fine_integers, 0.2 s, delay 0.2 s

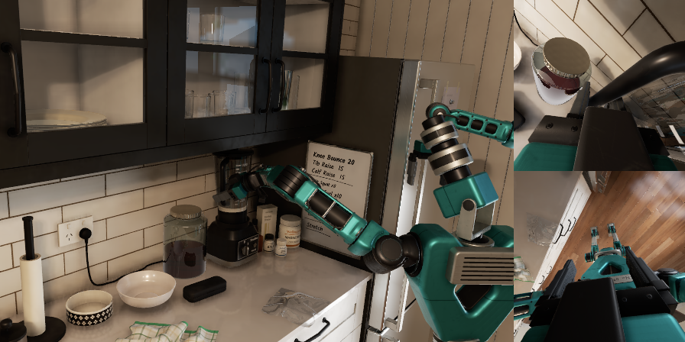R 284 22 439, 0 0 -100, 0 -100 0, 94. L 571 648 287, 48 73 -48, 87 -32 37, 35. Camera -1004 685 781, 96 -10 -25, -9 -99 6
28433,2249,43889,-31412,5,25,9400,57077,64757,28736,-18810,-16278,-14095,3468

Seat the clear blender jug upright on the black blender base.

28302,2141,43931,-31401,5,5,9400,56516,64195,28307,-18469,-16413,-14914,0
